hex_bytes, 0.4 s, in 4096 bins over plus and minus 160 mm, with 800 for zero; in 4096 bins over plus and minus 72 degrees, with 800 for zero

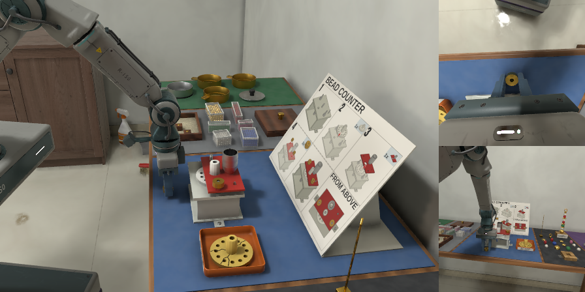R -121 614 871, 0 100 0, -19 0 98, 26. Camera 636, 1 49 87, 100 -2 0

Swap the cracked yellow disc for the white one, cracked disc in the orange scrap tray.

7D280C5A97FF8003D8DD6
